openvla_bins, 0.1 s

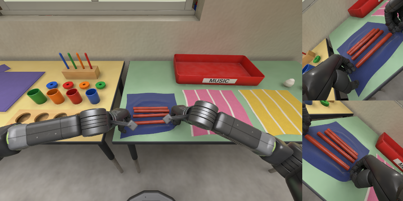R 107 107 574, -7 70 71, -18 -71 68, 0, tips 13 50 120, 18 61 126, 4 55 124, -12 53 121, -28 55 110. L -113 118 556, 7 68 73, -17 73 -66, 27, tips 15 -26 124, 21 -68 125, 4 -68 125, -12 -69 121, -28 -71 109. Base. Head 0 40. Camera 511, 0 -68 -74

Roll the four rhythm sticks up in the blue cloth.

128 128 128 128 128 128 0 128 128 128 128 128 128 128 128 128 128 128 128 128 128 128 127 130 127 128 128 128 100 128 132 128 128 123 128 128 124 128 128 124 128 128 124 128 128 128 128 128 128
